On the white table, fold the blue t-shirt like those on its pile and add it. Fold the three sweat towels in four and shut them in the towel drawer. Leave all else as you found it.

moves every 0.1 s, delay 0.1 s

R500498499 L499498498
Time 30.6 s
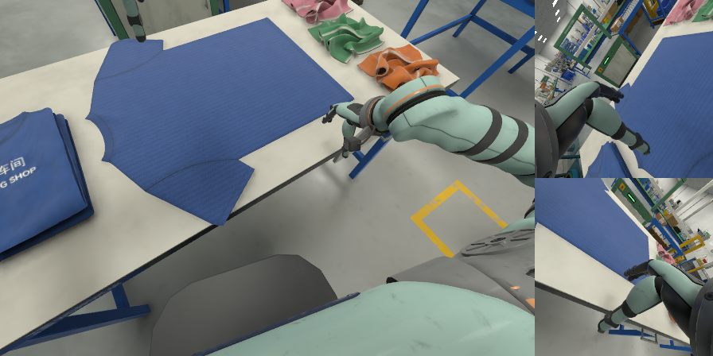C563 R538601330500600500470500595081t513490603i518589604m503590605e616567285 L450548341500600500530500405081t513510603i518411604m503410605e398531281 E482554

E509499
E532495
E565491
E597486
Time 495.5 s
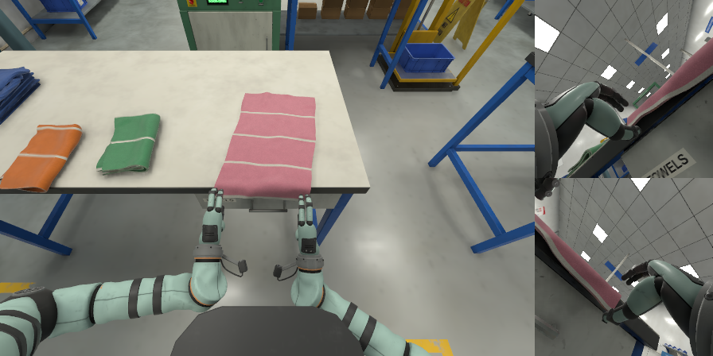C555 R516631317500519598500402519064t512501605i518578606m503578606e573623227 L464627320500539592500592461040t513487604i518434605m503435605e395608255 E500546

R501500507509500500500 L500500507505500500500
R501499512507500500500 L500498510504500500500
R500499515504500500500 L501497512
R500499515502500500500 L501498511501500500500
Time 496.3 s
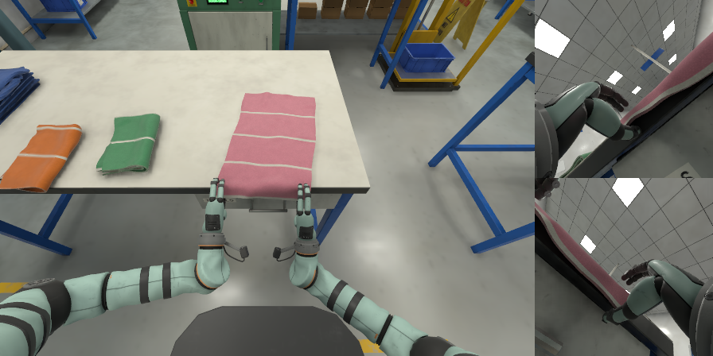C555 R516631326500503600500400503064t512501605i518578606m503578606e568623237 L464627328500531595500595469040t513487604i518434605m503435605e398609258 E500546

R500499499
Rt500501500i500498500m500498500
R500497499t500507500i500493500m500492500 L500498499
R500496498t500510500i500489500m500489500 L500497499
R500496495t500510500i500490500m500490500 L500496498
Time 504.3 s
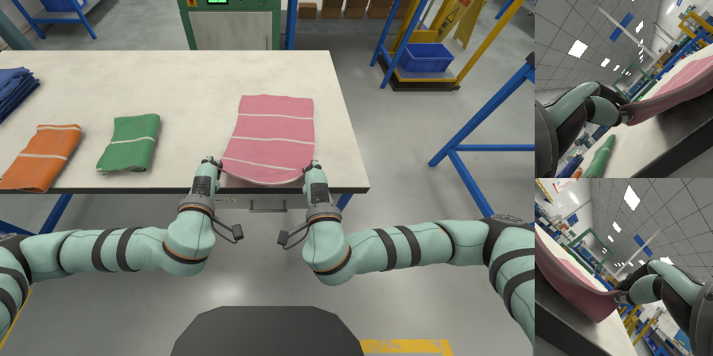C555 R517604328500565576500424565000t512532606i519542606m504543606e592591281 L465604328500573569500569427000t515463604i520451606m504457604e390593274 E500546

R500480506487500500500e499491508 L500479505489499500500
R500479505487500500500e497493508 L500479504489499500500
R501479504487500500500e495494508 L500479504489500500500
R500478504487500500500e493495509 L501478503489500500500
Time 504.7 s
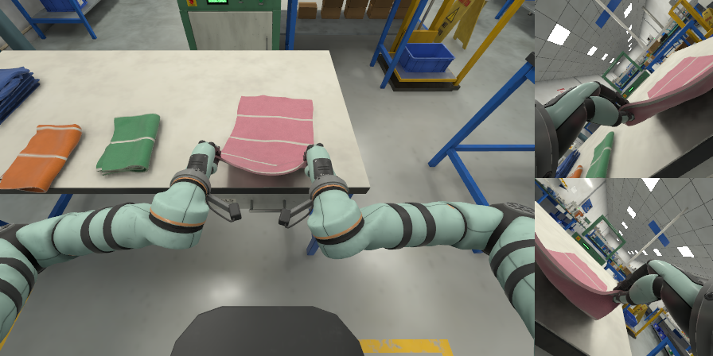C555 R517595331500581559500441581000t512532606i519542606m504543606e591586286 L465595331500585553501553415000t515463604i520451606m504457604e394591279 E500546

R500477503488500500500e490496510 L501477502489500500500
R500475502489501500500e488496510 L500475502491500500500e511489517
R500473502490501500500 L500473501492500500500e510484518
R499471501492500500500 L500471501492500500500e513486518
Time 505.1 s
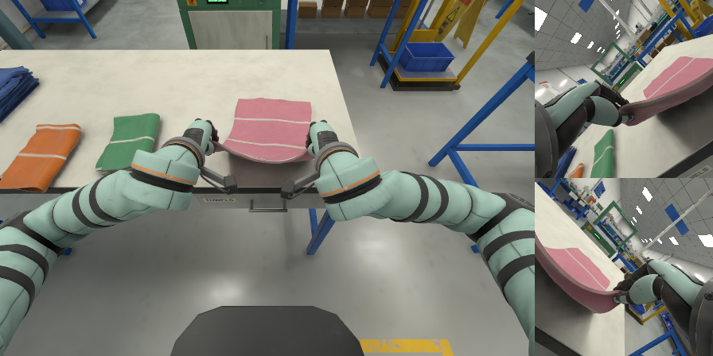C556 R517587332500589545500455589000t512532606i519542606m504543606e587585289 L465587331500591541500541409000t515463604i520451606m504457604e398589284 E500546

R499469500492499500500 L500470501493500500500e513483519
R500467501491500500500e493470519 L501467501493500500500e504466522
R500466501491500500500e505447521 L501465501493500501500e492445522
R500465500492500499500e511436517 L500465500492500500500e487435517
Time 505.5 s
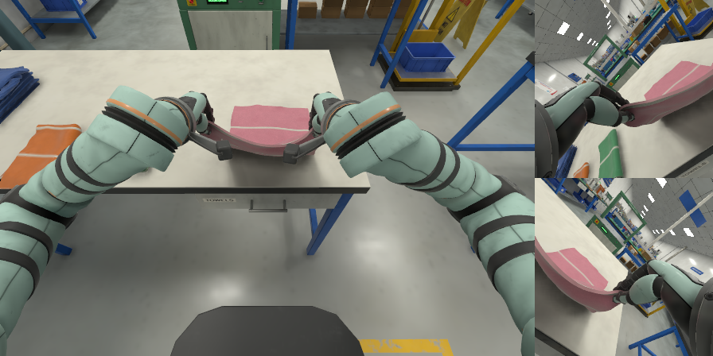C556 R517574332499594533500467594000t512532606i519542606m504543606e582577296 L465574332500595530500530405000t515463604i520451606m504457604e402578293 E500546

R500464499491500500500e510436510 L500464499492500500500e488437510
R500463499491500500500e508441504 L500463499492500500500e494446506
R500463500491500500500e503451501 L500464500492500499500e497452502
R500465500491500501500 L500465500492500499500
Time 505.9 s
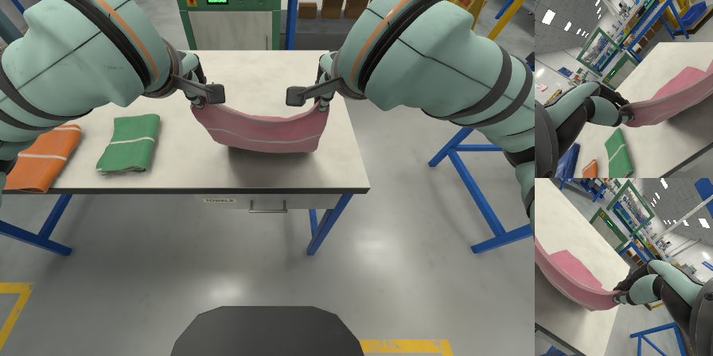C555 R517559333501598520500480598000t512532606i519542606m504543606e586548301 L465559332499598519500519402000t515463604i520452606m504457604e397550298 E500546

R500466500492500501500 L500465500493500500500
R500466500494500500500 L501466500495501500500
R500466499496500500500 L500467499496500500500
R500467498497499500500e494480498 L500467498497500500500e506478499
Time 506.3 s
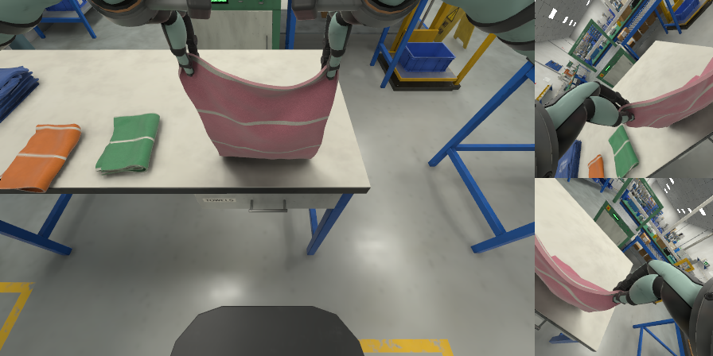C556 R517544333500600508500492600000t511532606i519542605m504543606e585531300 L465544333500600508500508400000t515463604i520452606m504457604e398533297 E500546

R500467497498499500500e493479497 L500467497498500499500e507481499
R500468498498500500500e496474494 L500468498498500500500e505476496
R500468498498500500500e498486497 L500468498498500500500e505473493
R501469497498500500500e493480495 L500469497498500500500
